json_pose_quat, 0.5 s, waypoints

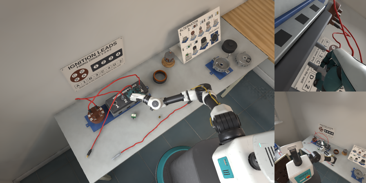R 396 -620 143, 21 -97 -14, 98 21 0, 3, tips 19 33 107, 19 57 107, 6 45 63, -10 43 56, -22 42 51. Base. Camera 461 -12 1374, -8 -42 -90, -98 19 -1
{"arm": {"position": [0.396, -0.620, 0.143], "rotation": [0.512, 0.476, 0.584, -0.413], "gripper": 0.003, "thumb": [0.019, 0.033, 0.107], "index": [0.019, 0.057, 0.107], "middle": [0.006, 0.045, 0.063], "ring": [-0.010, 0.043, 0.056], "little": [-0.022, 0.042, 0.051]}, "base": [0.000, 0.000, 0.000]}

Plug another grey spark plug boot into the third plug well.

{"arm": {"position": [0.395, -0.621, 0.133], "gripper": 0.000, "thumb": [0.022, 0.052, 0.097], "index": [0.022, 0.041, 0.097], "ring": [-0.011, 0.043, 0.055], "little": [-0.021, 0.042, 0.050]}}
